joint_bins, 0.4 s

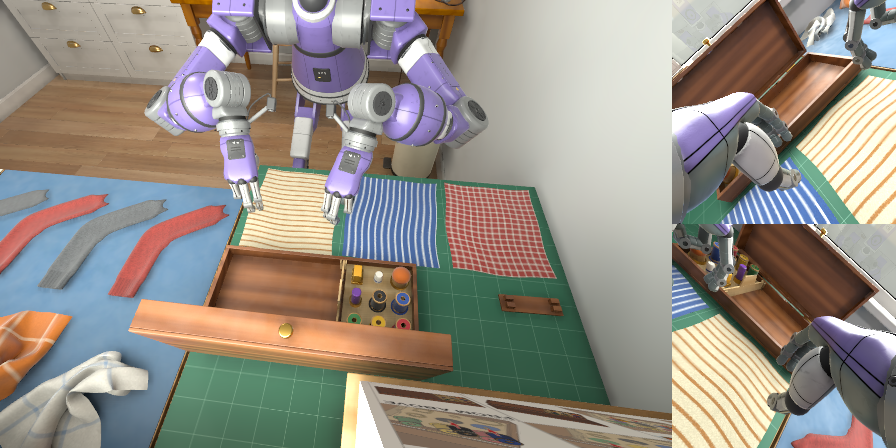R joints 90 35 -47 121 40 -93 45, 543 -82 853, 7 3 -100, 96 26 8, 40, tips 15 19 124, 24 75 126, 6 74 125, -10 40 66. L joints 92 40 -47 118 45 -88 41, 557 105 854, 7 -2 -100, -95 30 -7, 40, tips 15 -19 124, 24 -74 125, 7 -75 125, -10 -40 66. Torso joints 273. Base. Camera 978 147 1379, -58 -7 -81, -11 99 0

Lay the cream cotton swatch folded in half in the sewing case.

107 138 119 155 110 113 162 106 128 128 128 128 128 128 128 128 128 128 128 128 115 113 106 154 96 98 176 108 128 128 128 128 128 128 128 128 128 128 128 128 128 128 128 128
